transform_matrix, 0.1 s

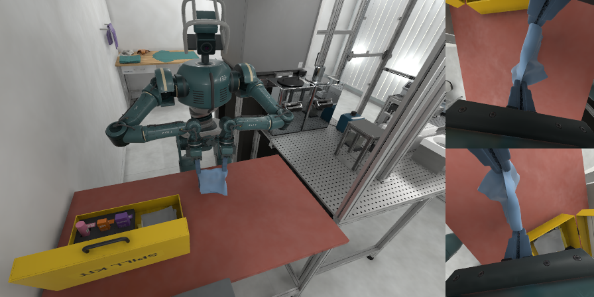R 382 -137 183, 27 0 -96, 94 -23 27, 3. L 409 -21 188, 25 -12 -96, -93 23 -27, 2. Base. Camera 1075 -289 843, -75 29 -60, 33 94 4
right matrix: 0.220 0.936 0.275 0.382 0.974 -0.228 -0.003 -0.137 0.060 0.268 -0.961 0.183; gripper: 0.003
left matrix: -0.253 -0.935 0.250 0.409 -0.966 0.230 -0.120 -0.021 0.055 -0.271 -0.961 0.188; gripper: 0.002
base: 0.000 0.000 0.000

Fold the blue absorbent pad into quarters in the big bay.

right matrix: 0.107 0.950 0.295 0.391 0.993 -0.119 0.025 -0.142 0.059 0.290 -0.955 0.190; gripper: 0.005
left matrix: -0.144 -0.948 0.285 0.406 -0.988 0.120 -0.101 -0.023 0.061 -0.296 -0.953 0.195; gripper: 0.005
